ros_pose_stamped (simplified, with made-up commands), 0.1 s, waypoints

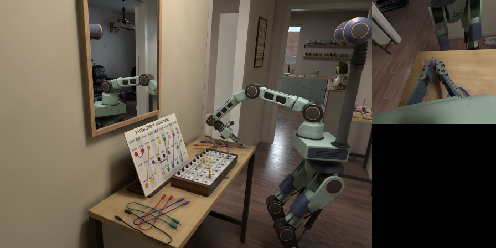R 365 -236 821, -81 6 -58, 8 100 -1, 11. Base. Camera 622 1502 1450, 8 -96 -28, -99 -9 3
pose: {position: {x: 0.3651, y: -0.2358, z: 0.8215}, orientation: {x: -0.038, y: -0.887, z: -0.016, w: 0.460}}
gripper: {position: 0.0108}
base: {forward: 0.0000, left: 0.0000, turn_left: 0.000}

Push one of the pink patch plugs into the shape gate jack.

pose: {position: {x: 0.3859, y: -0.2438, z: 0.8615}, orientation: {x: -0.037, y: -0.890, z: -0.016, w: 0.455}}
gripper: {position: 0.0000}
base: {forward: 0.0003, left: 0.0000, turn_left: 0.000}
